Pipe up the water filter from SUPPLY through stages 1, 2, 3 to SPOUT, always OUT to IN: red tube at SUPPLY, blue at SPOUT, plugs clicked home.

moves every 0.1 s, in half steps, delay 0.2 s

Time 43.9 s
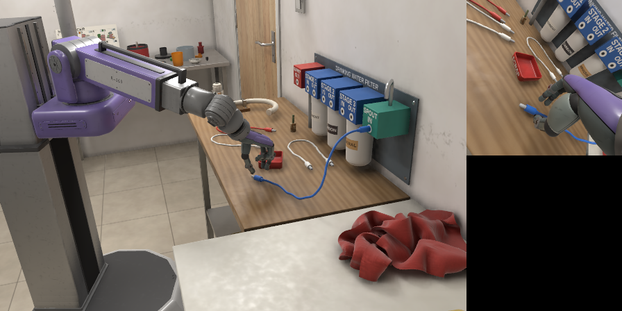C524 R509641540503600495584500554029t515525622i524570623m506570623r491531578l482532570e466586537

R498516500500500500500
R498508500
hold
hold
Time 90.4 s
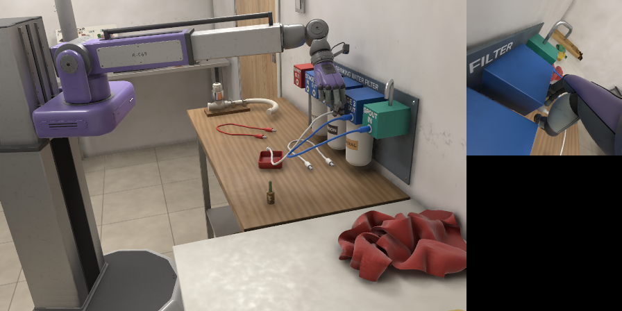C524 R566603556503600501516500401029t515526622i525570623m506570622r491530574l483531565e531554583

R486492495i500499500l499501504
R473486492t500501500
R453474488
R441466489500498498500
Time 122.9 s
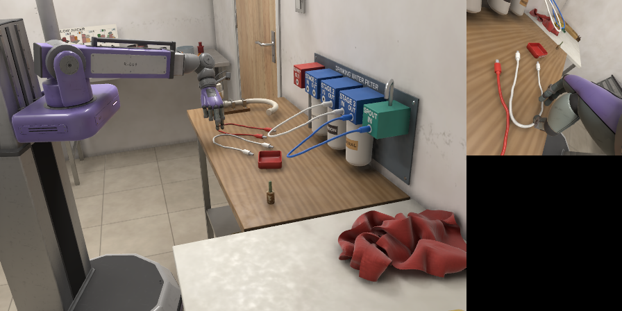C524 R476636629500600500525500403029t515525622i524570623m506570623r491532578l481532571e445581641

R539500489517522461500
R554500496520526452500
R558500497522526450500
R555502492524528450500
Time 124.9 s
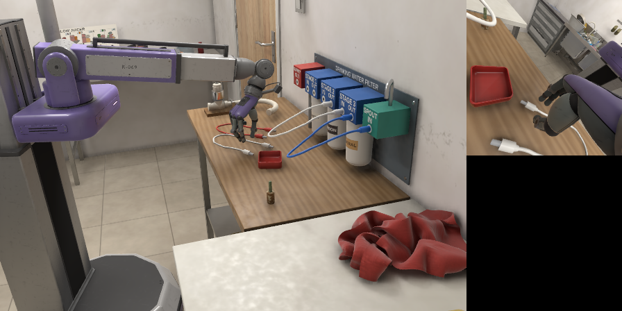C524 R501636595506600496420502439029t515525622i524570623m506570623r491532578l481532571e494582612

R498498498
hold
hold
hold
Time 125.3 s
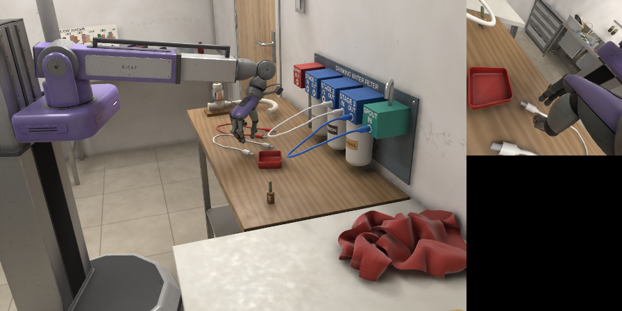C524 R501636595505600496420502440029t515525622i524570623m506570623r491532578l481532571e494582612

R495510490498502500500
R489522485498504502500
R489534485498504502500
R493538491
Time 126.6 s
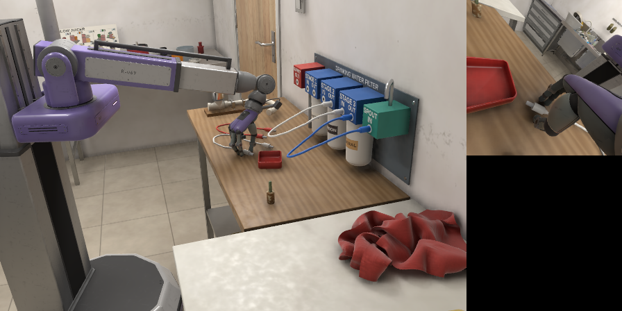C524 R499647592504600495419500441029t515525622i524569623m506570623r491532578l481532571e494592610

Rt500505500i500495500m500495500
Rt499505499i500495499
R500502498t499505500i500495499m500495500
Rt500504500m500495500
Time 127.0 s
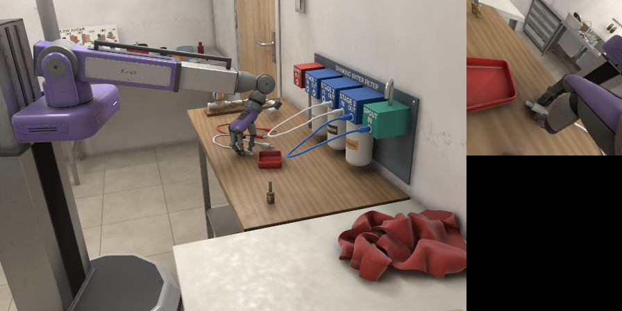C524 R499647592503600495419500441018t516531622i524563623m506566623r491532578l481532571e494592610

Rt500499500i500503501m500495500
Rm500495500
Rt500501499m500499500
Rt501510497i499496499m500497498r500499498l501500499
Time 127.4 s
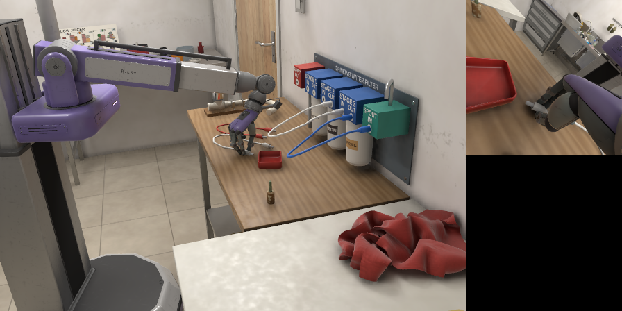C524 R499647592503600495419500441014t515533622i524562623m506562623r491532578l481532571e494592610

Rt502517494i499492498m499493497r501499496l502499496
Rt502520492i499490497m499489495
Rr500499496l502500496
Rt502518492m500490496r500499496l502500496
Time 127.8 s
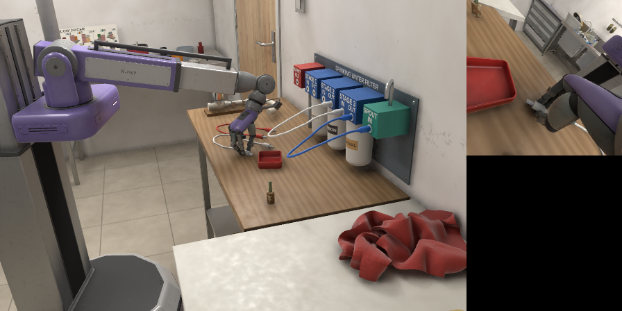C524 R499647592503600495419500441010t515536621i524562623m506561622r492531576l482532568e494592610

Ri498491498r500499496l501499496
Rr500499496l501499496
Rr500499496l501499496
Rt502519492m499490496r500499496
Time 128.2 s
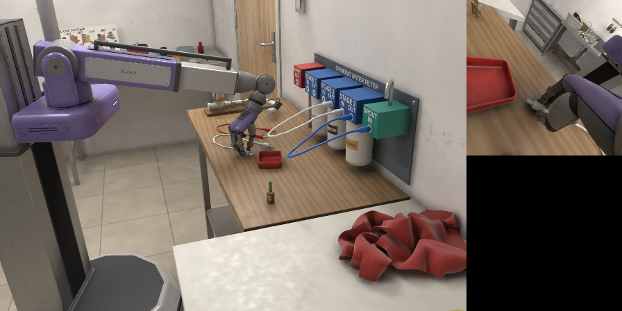C524 R499648592503600495419500441009t515537621i524562622m507560622r492530572l483531563e494592610

R500494494i499490497r500499496l500500498
R497480482r500499496l500501498
R496460470502500498500
R495440460502498496500
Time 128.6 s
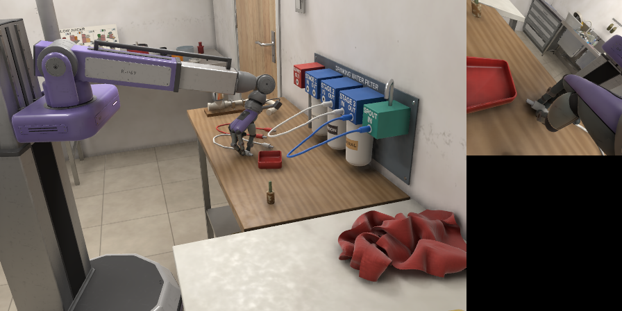C524 R499647592504600495419500441009t515537621i524561623m507560622r492528568l483530559e493591608

R498422456503488492500r500501497l500500499
R503412458505478486500
R509408463504470480500
R514412471504464476500
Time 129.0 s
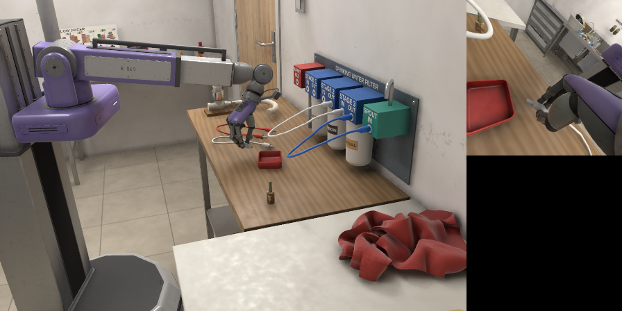C524 R499633584508600497423505437009t515537621i524561622m507560622r492528565l483531557e488576601

R516416479502458474500
R521418482498456472500
R525424490496456474500
R532426493492456479500
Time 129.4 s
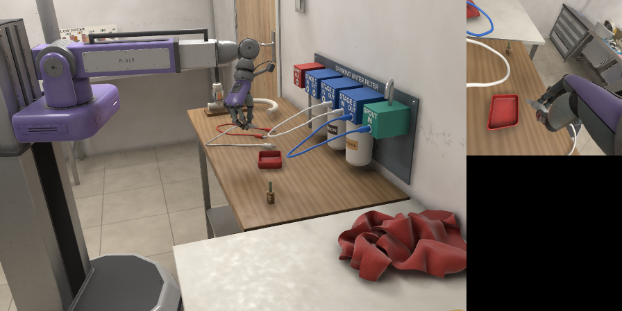C524 R503614578525597505445518419009t515537621i524561622m507560622r492529564l483531556e476560598

R540428499489456485500
R546432504485454489500
R553444512482454499500
R558462517481454512500
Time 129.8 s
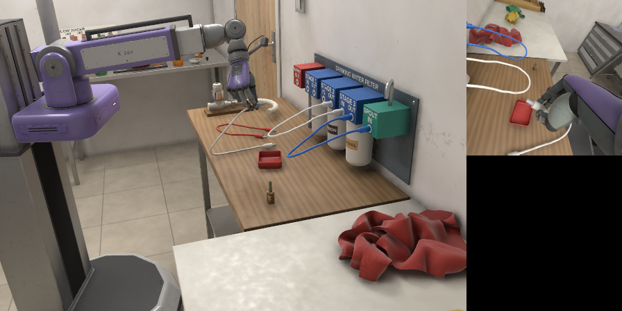C524 R511599578535593509477518404009t515537621i524561622m507560622r492529564l483531556e472549598

R560488521482462524500
R558516523483472535500
R552538522487484537500
R548550522490494531500
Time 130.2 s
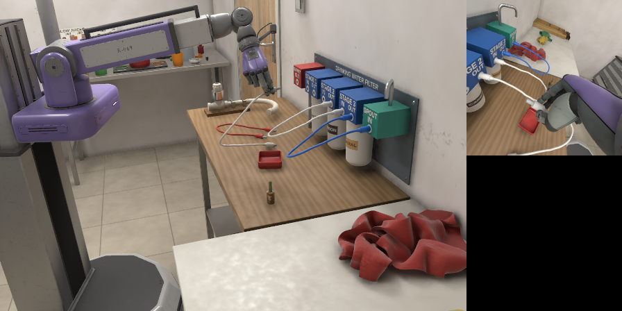C524 R523593581521598506506504400009t515537621i524561622m507560622r492529564l483531556e485547603

R536550519495498518500
R523538512499500508500
R510522505
R504508502500500500500
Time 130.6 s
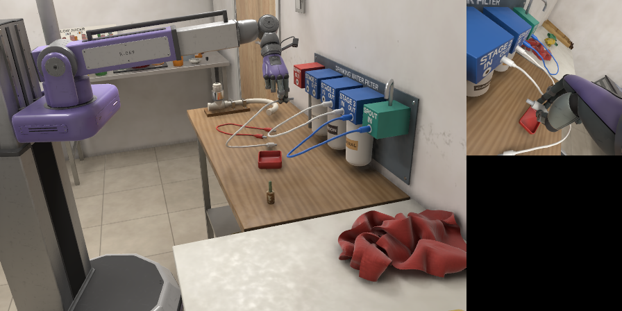C524 R532604586501600500511500401009t515537621i524561622m507560622r492529564l483531556e500555609

R500502500
hold
hold
hold
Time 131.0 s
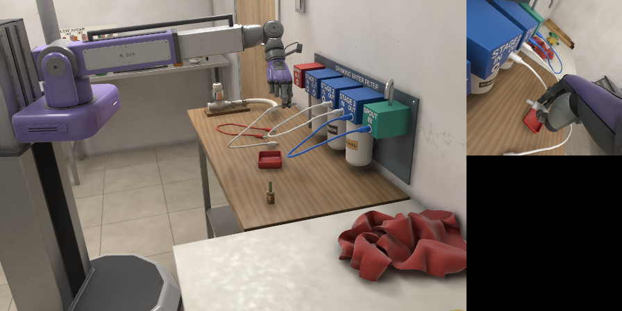C524 R533606587501600500511500401009t515537621i524561622m507560622r492529564l483531556e501556609

hold
hold
hold
hold
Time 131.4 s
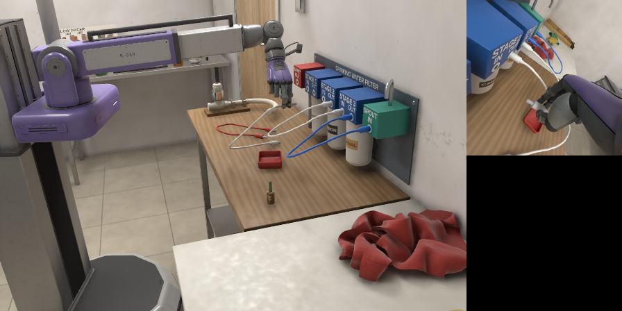C524 R533606587501600500511500401009t515537621i524561622m507560622r492529564l483531556e501556609

R523492492
R549486486500498500500
R567486487
R570488494502498498500
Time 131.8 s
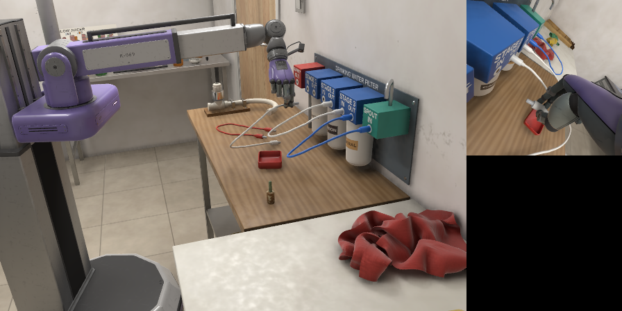C524 R538605585501600500511500401009t515537621i524561622m507560622r492529564l483531556e506555608

R558490501
R540494503
R520496500
hold
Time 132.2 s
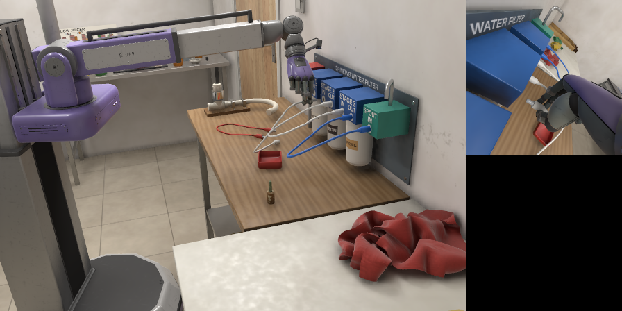C524 R550603585501600501512501401009t515537621i524561622m507561622r492529564l483531556e516554608

R498496498
hold
hold
hold
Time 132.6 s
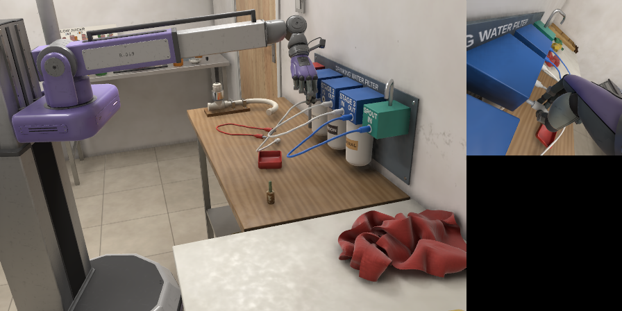C524 R552603585501600501512501401009t515537621i524561622m507561622r492529564l483531556e519554608

hold
hold
R496496498
hold
